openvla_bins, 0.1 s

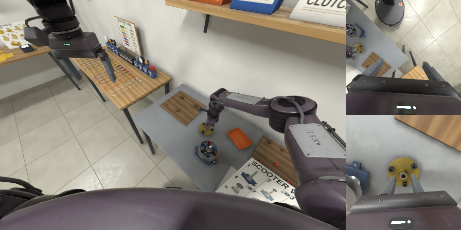R 246 75 814, 0 60 80, 29 -76 58, 39. L -258 -127 382, 0 61 79, -100 -4 3, 110. Base. Camera 756, 0 -61 -80

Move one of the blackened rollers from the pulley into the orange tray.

127 126 117 127 142 147 45 128 128 128 128 128 128 255 128 128 128
